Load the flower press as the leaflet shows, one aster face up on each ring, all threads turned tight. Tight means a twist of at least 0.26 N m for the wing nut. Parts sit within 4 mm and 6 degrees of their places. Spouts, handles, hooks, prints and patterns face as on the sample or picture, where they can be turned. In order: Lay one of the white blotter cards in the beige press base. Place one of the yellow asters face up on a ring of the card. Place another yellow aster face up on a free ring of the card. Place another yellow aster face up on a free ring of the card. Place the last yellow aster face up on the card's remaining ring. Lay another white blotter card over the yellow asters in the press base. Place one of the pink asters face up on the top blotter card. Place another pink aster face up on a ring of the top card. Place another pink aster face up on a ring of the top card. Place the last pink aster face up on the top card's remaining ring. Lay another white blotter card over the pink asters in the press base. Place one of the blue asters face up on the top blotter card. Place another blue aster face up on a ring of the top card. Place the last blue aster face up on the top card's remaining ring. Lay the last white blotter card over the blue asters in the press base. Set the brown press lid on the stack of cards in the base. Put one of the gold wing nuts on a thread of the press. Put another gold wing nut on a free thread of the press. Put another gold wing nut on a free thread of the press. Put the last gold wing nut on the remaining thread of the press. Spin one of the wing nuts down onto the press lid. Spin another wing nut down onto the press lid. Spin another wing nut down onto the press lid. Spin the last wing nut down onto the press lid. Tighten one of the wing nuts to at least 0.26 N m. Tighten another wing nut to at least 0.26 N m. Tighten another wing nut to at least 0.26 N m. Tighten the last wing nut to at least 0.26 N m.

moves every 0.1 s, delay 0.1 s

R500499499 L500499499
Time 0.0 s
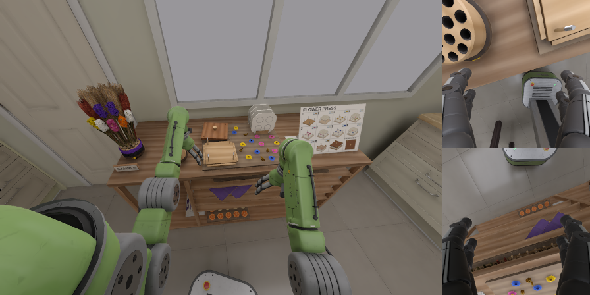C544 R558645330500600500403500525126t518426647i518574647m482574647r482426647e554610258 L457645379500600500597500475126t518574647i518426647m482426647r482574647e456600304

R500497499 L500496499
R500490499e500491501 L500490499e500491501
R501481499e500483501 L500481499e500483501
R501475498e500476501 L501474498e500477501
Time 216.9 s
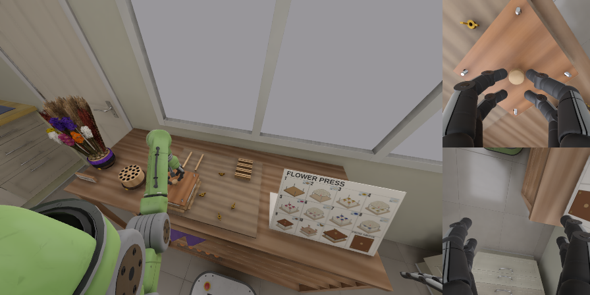C544 R647650245500600500503500600126t518426647i518574647m482574647r482426647e575611233 L442655356499600500413500451026t519521647i518479647m482478646r482521646e452610281

L512501504500495500500t500497500i500503500m500502500r500498500
L522503509500490500500t500495500i500505500m500505500r500495500
L532505513500485499500t500495500i500505500
L542507517500480499500t500496500i500504500m500505500r500495500
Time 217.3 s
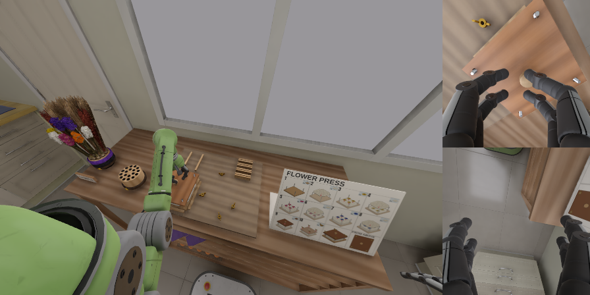C544 R647650245500600500503500600126t518426647i518574647m482574647r482426647e575611234 L448656359499600500418499442020t519518647i518482647m482481646r482518646e454610283

L548508519500478500500t500496499i500505499m500505499r500495499
L549508521500477500500t500490496i500515494m500514494r500486494
L549507520501477499500t499500500i500500501m500501500r500500501
L548510520501477499500t500503501i500497501r500503501
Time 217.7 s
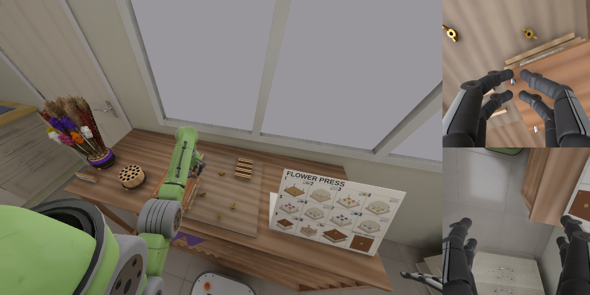C544 R647650245500600500503500600126t518426647i518574647m482574647r482426647e575611233 L468659367499600499440499420003t519510644i518492644m482491644r482509644e459607290

L548513520501477500500r500507503
L547517520501477499500r500503501
L546520519501477499500
L540521517501479499500
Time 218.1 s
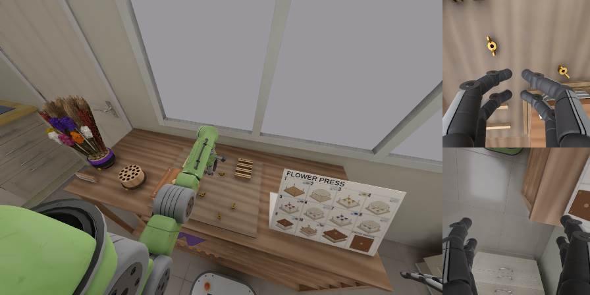C544 R647650245500600500503500600126t518426647i518574647m482574647r482426647e575611233 L488665375500600499470499405013t519515646i518486646m482486646r482515646e467605300

L533518514501482499500
L523513509501488499500
L514508506501492500500
L506504502
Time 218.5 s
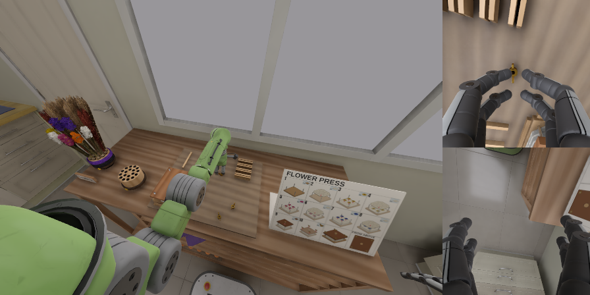C544 R647650245500600500503500600126t518426647i518574647m482574647r482426647e574611233 L500672380500600499492499400014t519515646i518485646m482486646r482515647e474603308

L501501500
L499500499501500499500
hold
hold
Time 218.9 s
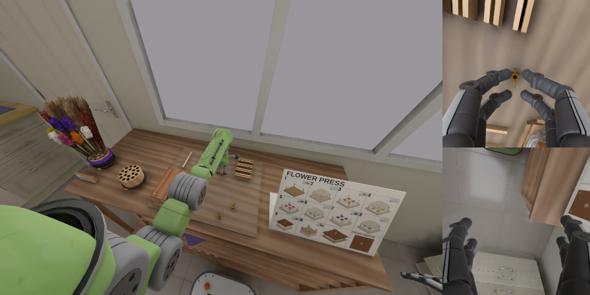C544 R647650245500600500503500600126t518426647i518574647m482574647r482426647e575611233 L502673381500600500494500400014t519515646i518485646m482486646r482515647e475603309

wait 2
L498501500
L498503500
L498507500500501500500
L499510500
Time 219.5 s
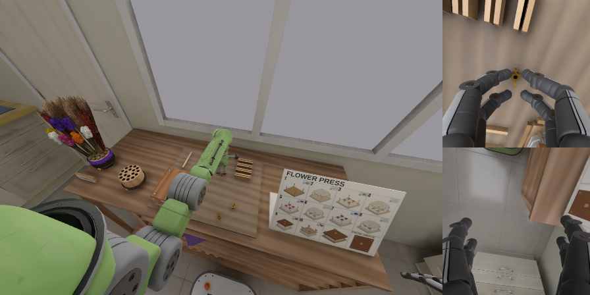C544 R647650245500600500503500600126t518426647i518574647m482574647r482426647e575611233 L501674381500600500494500400014t519515646i518485646m482486646r482515647e475604309

L499512500500501500500
L499512501
L498509500
L498505499
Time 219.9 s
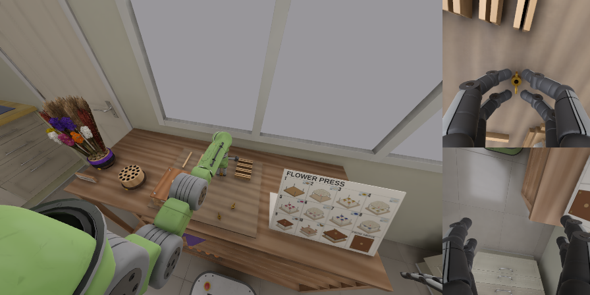C544 R647650245500600500503500600126t518426647i518574647m482574647r482426647e575611233 L501679382500600500493500400014t519515646i518485646m482486646r482515647e475605310

hold
hold
hold
L499500499t500496500i500504500m500504500r500495500
